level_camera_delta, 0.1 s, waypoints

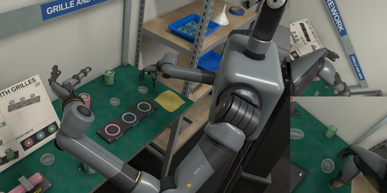R 117 974 1268, -1 100 1, -74 -1 67, 81, tips 17 -2 124, 28 96 125, 6 96 124, -13 40 67. L -186 550 742, 22 -13 97, 92 -31 -25, 96, tips 17 13 122, 29 -106 124, 6 -107 125, -13 -40 67. Camera 1042, 7 65 76, 99 -10 0

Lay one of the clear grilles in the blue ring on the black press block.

R494506498500500500497t500503500i500497500m500497500r500500500 L500500500t500500500r500500500
